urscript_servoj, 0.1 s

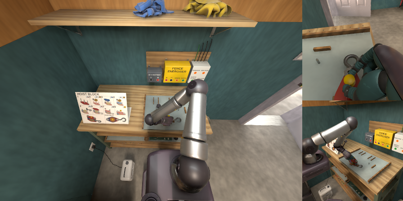R joints 11 72 46 117 76 -96 47, 457 17 112, 65 -21 -73, -31 -95 0, 9, tips 15 29 124, 16 61 125, 7 45 63, -10 43 56, -22 41 51. Torso joints 826. Base. Camera 19 157 866, 63 2 -78, 3 -100 0
servoj([0.1930, 1.2517, 0.7961, 2.0456, 1.3275, -1.6725, 0.8216])
rq_move(231)
set_thumb([0.015, 0.029, 0.124])
set_index([0.016, 0.061, 0.125])
set_middle([0.007, 0.045, 0.063])
set_ring([-0.010, 0.043, 0.056])
set_little([-0.022, 0.041, 0.051])
set_torso([0.826])
set_base([0.000, 0.000, 0.0000])

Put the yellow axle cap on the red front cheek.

servoj([0.1429, 1.2707, 0.7795, 2.0601, 1.2726, -1.6687, 0.8182])
rq_move(255)
set_thumb([0.016, 0.037, 0.122])
set_index([0.016, 0.054, 0.123])
set_ring([-0.011, 0.043, 0.055])
set_little([-0.021, 0.041, 0.052])
set_base([0.000, 0.000, 0.0001])
